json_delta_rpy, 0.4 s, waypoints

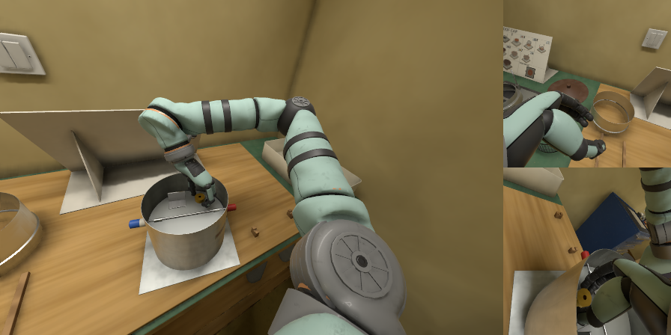R 406 -269 121, 7 2 -100, -99 -13 -8, 30, tips 13 18 104, 18 61 105, 3 61 105. L 460 230 283, 10 -74 -66, -93 -30 20, 31, tips 13 -17 104, 18 -61 105, 4 -61 105. Base. Head -53 30. Camera 156 -72 464, 41 -70 -59, -79 -60 16

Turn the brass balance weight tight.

{"right": {"position": {"x": 0.1, "y": 0.2, "z": 0.1}, "rotation": {"roll": -1.0, "pitch": 0.1, "yaw": 32.5}, "grip": 0.22, "thumb": {"thumb_x": 0.1, "thumb_y": 6.9, "thumb_z": 0.0}, "index": {"index_x": 0.0, "index_y": -6.6, "index_z": 0.0}, "middle": {"middle_x": 0.0, "middle_y": -5.7, "middle_z": 0.0}}, "left": {"position": {"x": -0.2, "y": 0.3, "z": 0.0}, "thumb": {"thumb_x": -0.5, "thumb_y": 0.6, "thumb_z": 0.1}, "index": {"index_x": 0.0, "index_y": -0.2, "index_z": -0.1}}, "base": {"forward": 0.1, "left": 0.1, "turn_left": -0.1}, "head": {"pan": 0.1, "tilt": 0.0}}
